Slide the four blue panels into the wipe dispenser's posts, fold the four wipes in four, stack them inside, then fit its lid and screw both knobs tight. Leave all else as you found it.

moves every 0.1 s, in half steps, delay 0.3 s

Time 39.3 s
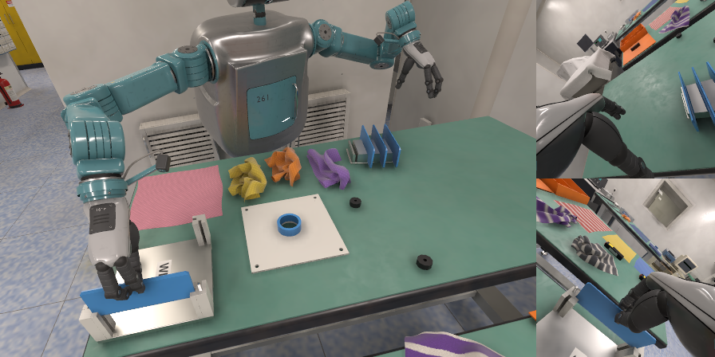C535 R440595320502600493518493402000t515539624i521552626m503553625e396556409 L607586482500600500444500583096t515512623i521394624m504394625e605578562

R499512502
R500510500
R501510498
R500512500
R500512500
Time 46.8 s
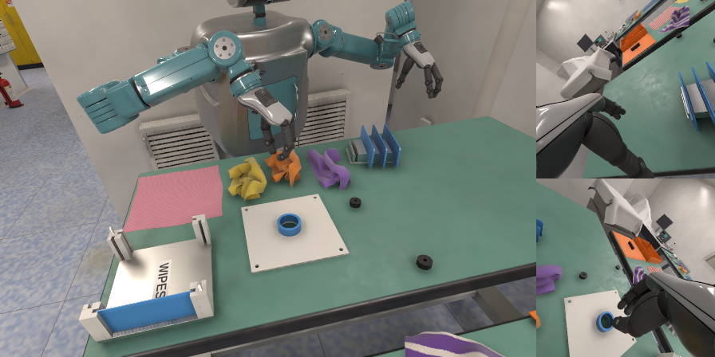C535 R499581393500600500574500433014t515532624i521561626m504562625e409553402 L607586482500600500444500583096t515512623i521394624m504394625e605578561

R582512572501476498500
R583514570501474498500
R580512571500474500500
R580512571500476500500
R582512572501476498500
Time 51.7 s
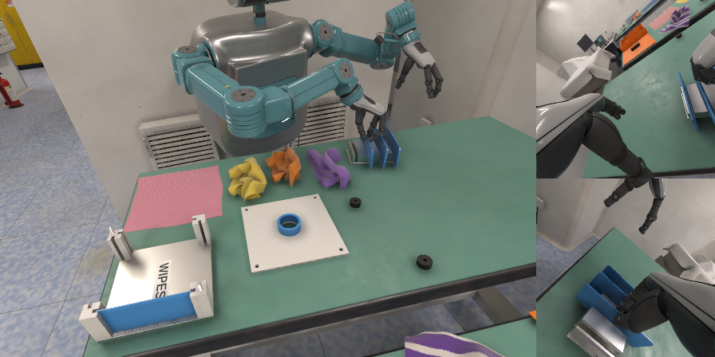C535 R565608452501600500600499494000t515536625i521550626m504552625e480565411 L607586482500600500444500583096t515512623i521394624m504394625e605578562

Rt505532484
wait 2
R500494500
R500486500
R500476500
R500466500
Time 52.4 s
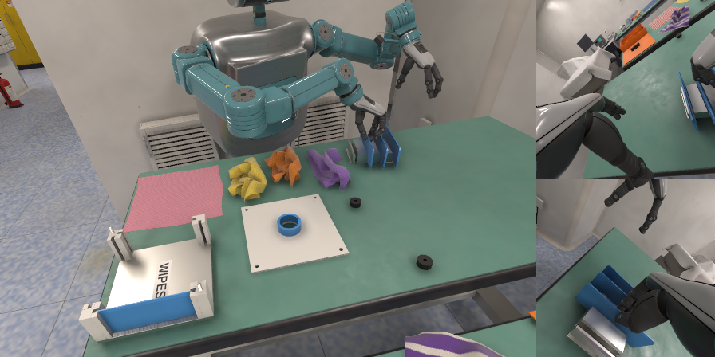C535 R565608452501600500600499495000t515539624i520552626m504553624e480565411 L607586482500600500444500583096t515512623i521394624m504394625e605578562

R500454500
R498446499
R497440498
R495438497502502501500
R486444489502510501500
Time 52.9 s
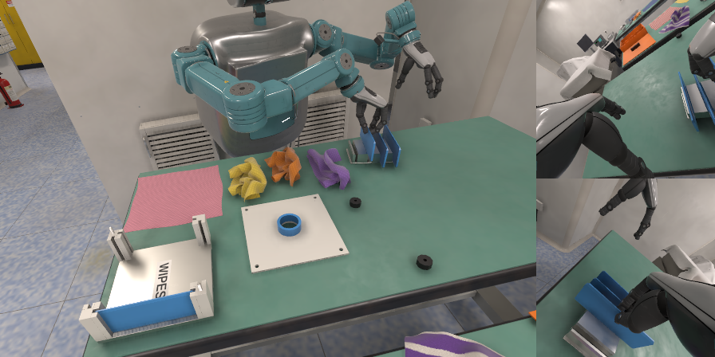C535 R565601452501600500600499494000t515539624i520552626m504553624e481561411 L607586482500600500444500583096t515512623i521394624m504394625e605578562

R476452478499516502500
R462466466500524500500
R452478457500532500500
R442488450500536500500e456496476
R441490448500538500500
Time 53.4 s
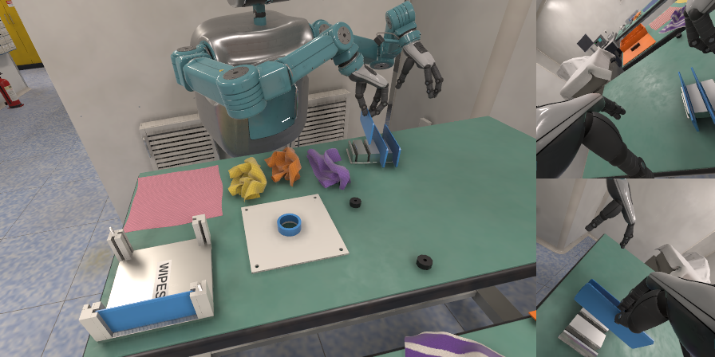C535 R562586449500600500599500488000t515539624i520552626m504553624e479552409 L607586482500600500444500583096t515512623i521394624m504394625e605578562

R439494446499540502500
R439494446499540502500
R439494446499538502500
R439494446502538501500
R439494446502540501500
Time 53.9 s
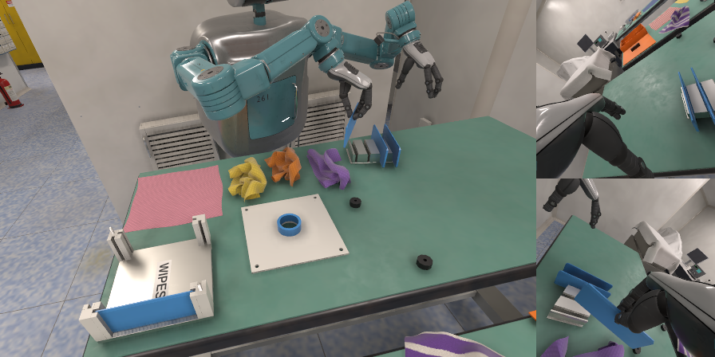C535 R547583436501600500590500457000t515539624i520552626m504553624e467550403 L607586482500600500444500583096t515512623i521394624m504394625e605578562

R438492448499540502500
R438492448499538502500
R441492448499538502500e446470491
R439494446499540502500i498477488m500492496e441452495
R439492446499540502500e442458498
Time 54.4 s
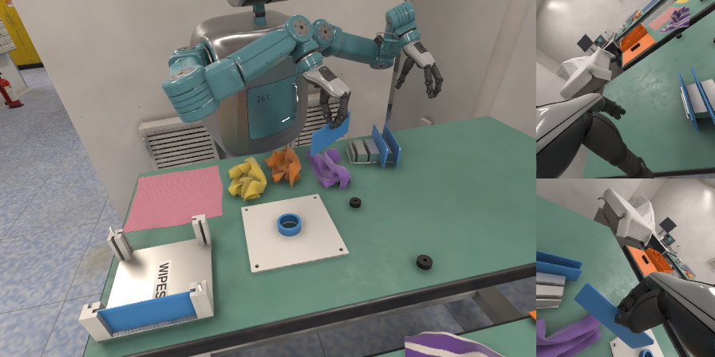C535 R531581422501600500569500428000t515539624i520552626m504553624e454549399 L607586482500600500444500583096t515512623i521394624m504394625e605578562

R439492446502538501500e448470502
R439494446502538501500e447472504
R439494446500540500500i497479489e448468507
R438492448499540502500e452476507
R435494449499538502500e449476510
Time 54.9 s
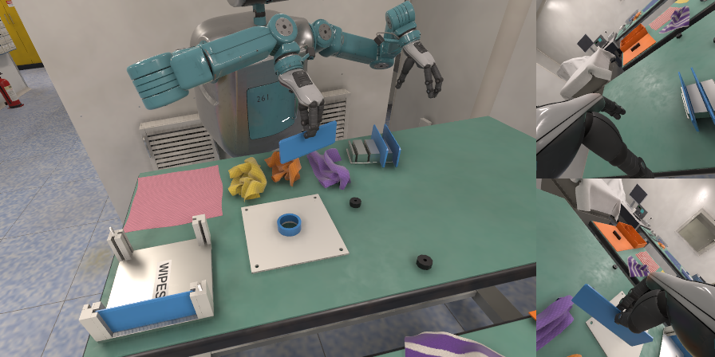C535 R515579408500600500540500408000t515539624i522552626m503554625e439540398 L607586482500600500444500583096t515512623i521394624m504394625e605578562

R432496447499538502500e450482511
R429498447499540502500e448482514
R425500447499540502500e448490514
R421500449497538501500e450496515
R421502449498538503500e450496515
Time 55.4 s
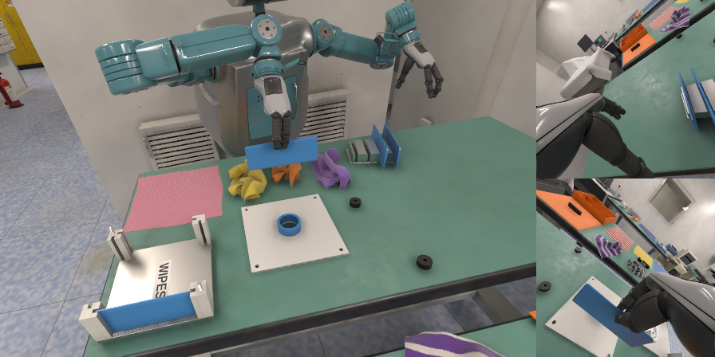C535 R498578394500600500505500400000t515539624i521552626m503554625e425534400 L607586482500600500444500583096t515512623i521394624m504394625e605578562

R422500447498540503500e457496515
R421500449499540502500e455506514
R419502448498538503500e460506514
R419502448498538503500e464504515
R421500449496540502500e470502514
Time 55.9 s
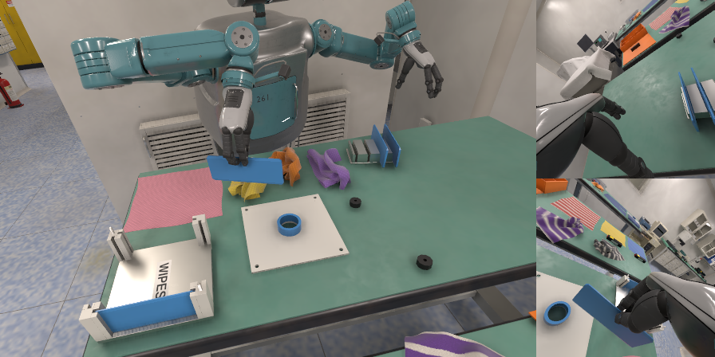C535 R477578380499600499469499405000t515539624i521552626m503554625e412532404 L607586482500600500444500583096t515512623i521394624m504394625e605578562

R421500449497540501500
R421500449499538502500
R419502448498538503500
R422502447498538503500
R419502448498540503500
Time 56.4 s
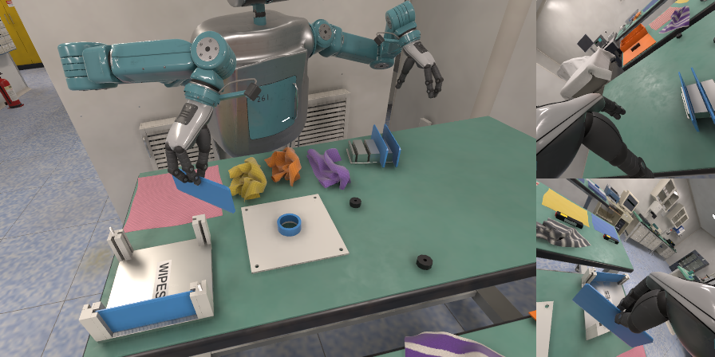C535 R456578366498600499437497422000t515539624i521552626m503554625e403534408 L607586482500600500444500583096t515512623i521394624m504394625e605578562

R419502448496538502500
R422502447496538502500
R422502447496538502500
R424502451499538502500
R435508458499532502500
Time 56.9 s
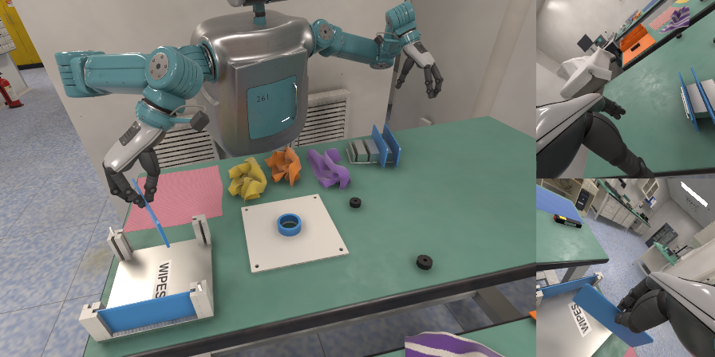C535 R434579352495600499414495449000t515539624i521552626m503554625e399537409 L607586482500600500444500583096t515512623i521394624m504394625e605578562

R449514465496524502500e517498492
R468524477496516502500
R483528486497510501500
R492532495i498477488m501492496
R499530497
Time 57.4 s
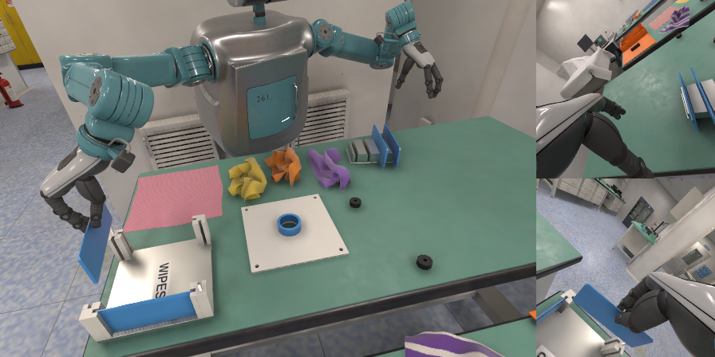C535 R416581340494600500403494478000t515539624i521552626m503554625e403538407 L607586482500600500444500583096t515512623i521394624m504394625e605578562

R500522500
R500514500
R500508500
hold
hold
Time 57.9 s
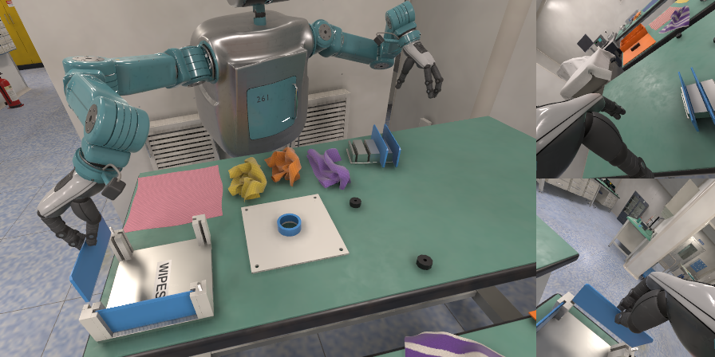C535 R413588338493600499402493483000t515539624i521552626m504554625e403540406 L607586482500600500444500583096t515512623i521394624m504394625e605578562

hold
R502498501502502501500
hold
R501500498502502501500
R501500498501504503500
R501500498501504503500
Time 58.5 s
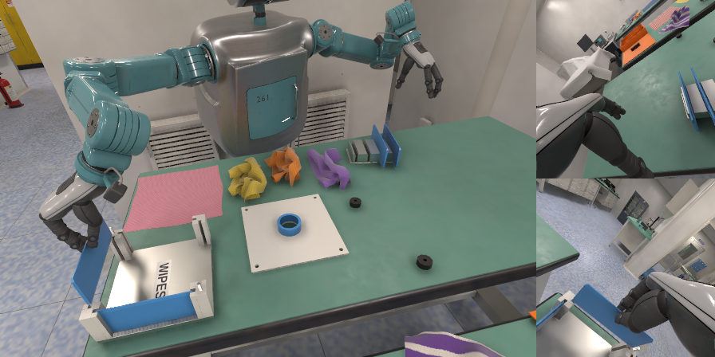C535 R413589338493600499402493483000t515539624i521552626m504554625e404541406 L607586482500600500444500583096t515512623i521394624m504394625e605578562

R501500498502504501500
hold
hold
hold
hold
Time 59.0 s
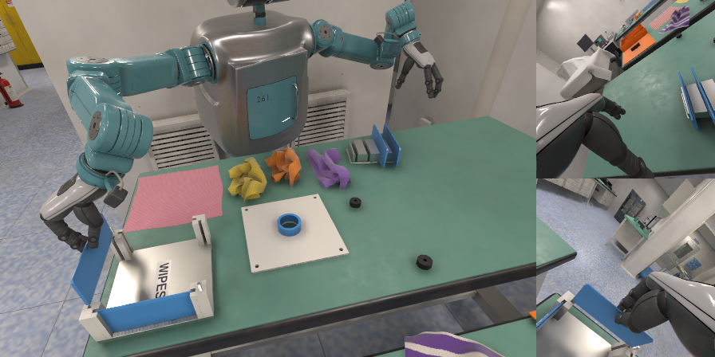C535 R413589338492600501401492486000t515539624i521552626m504554625e406540405 L607586482500600500444500583096t515512623i521394624m504394625e605578562

R499502502
R499506502
R500508500
R500510500
R500510500
R500510500
R500512500
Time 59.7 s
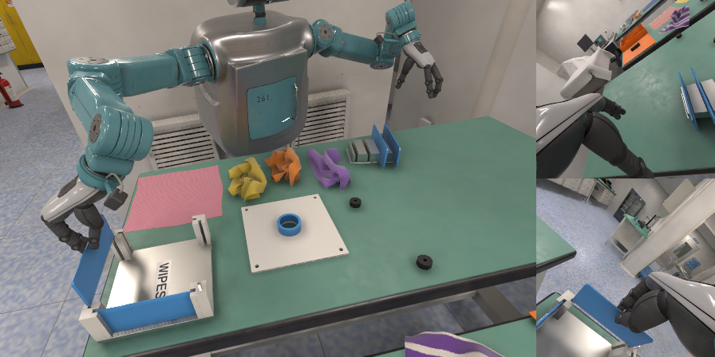C535 R413591338492600501401492486000t515539624i521552626m504554625e406541405 L607586482500600500444500583096t515512623i521394624m504394625e605578562

R499514502
R498514503
R500498500500500500500
R498496503
hold
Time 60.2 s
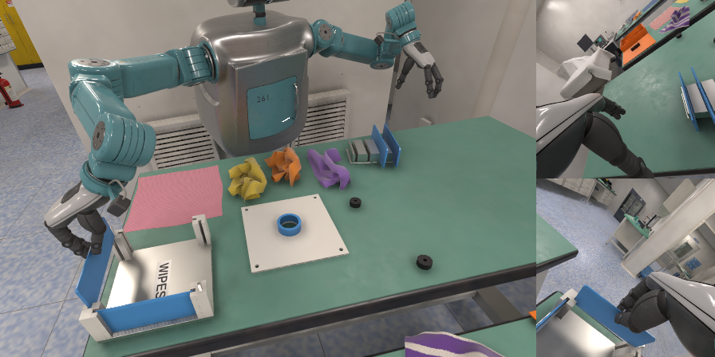C535 R414593338492600500401492486000t515539624i521552626m504554624e406542404 L607586482500600500444500583096t515512623i521394624m504394625e605578562

hold
hold
hold
hold
R499500502
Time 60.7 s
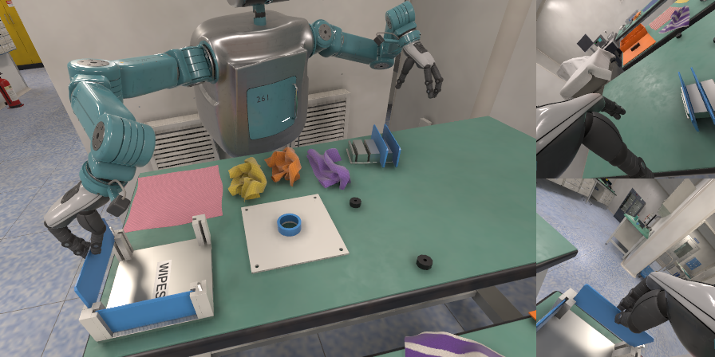C535 R413593338492600500401492486000t515539624i521552626m504554625e406542405 L607586482500600500444500583096t515512623i521394624m504394625e605578562

R501504503
R499506502
R500510500
R500510500
R500510500
R500510500
R500512500
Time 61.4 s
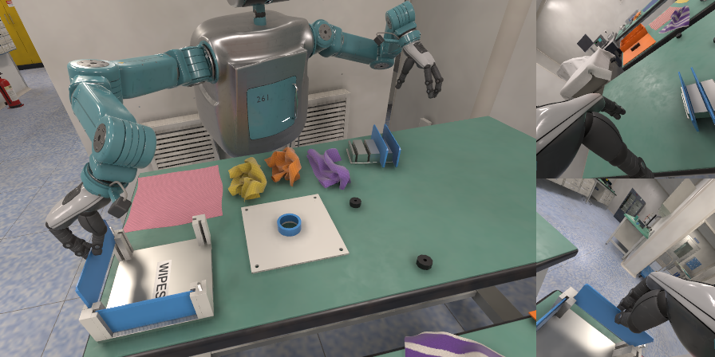C535 R413594338492600500401492486000t515539624i521552626m504554625e405542405 L607586482500600500444500583096t515512623i521394624m504394625e605578562

R500512500
R499510502
R499510502
R500510500
R500512500
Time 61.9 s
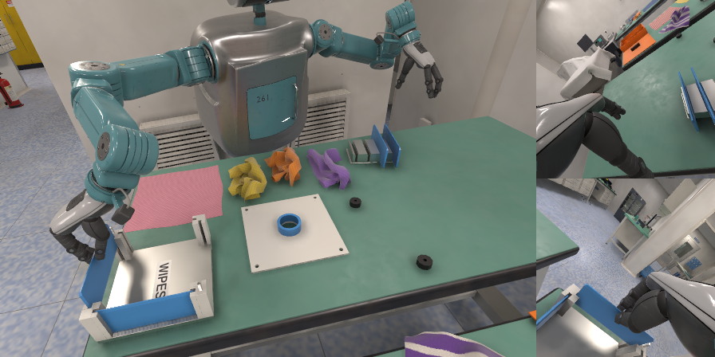C535 R413597338492600500401492486000t515539624i521552626m504554625e405543404 L607586482500600500444500583096t515512623i521394624m504394625e605578562

R500510500
R500510500
R500510500
R500512500
R500512500
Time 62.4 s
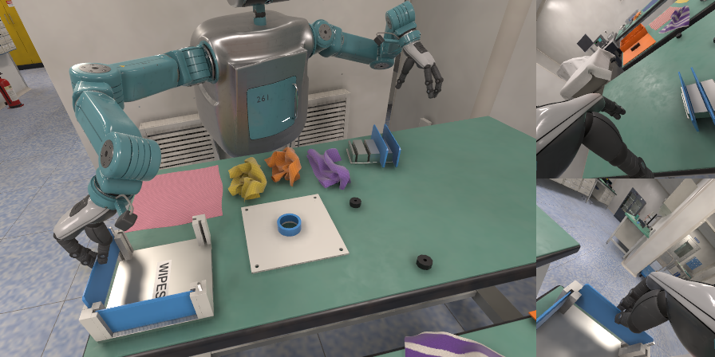C535 R413600338492600500401492486000t515539624i521552626m504554625e405544404 L607586482500600500444500583096t515512623i521394624m504394625e605578562

R500510500
R500510500
R500510500
R500510500
R500510500
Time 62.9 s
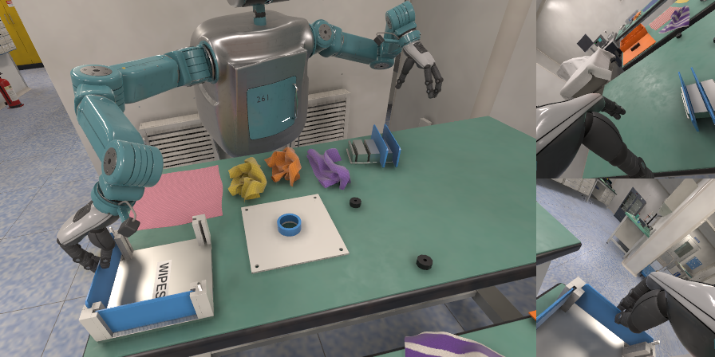C535 R413603338492600500401492486000t515539624i521552626m504554625e406545404 L607586482500600500444500583096t515512623i521394624m504394625e605578562

R500512500
R500512500
R500510500
R500508500
R500508500
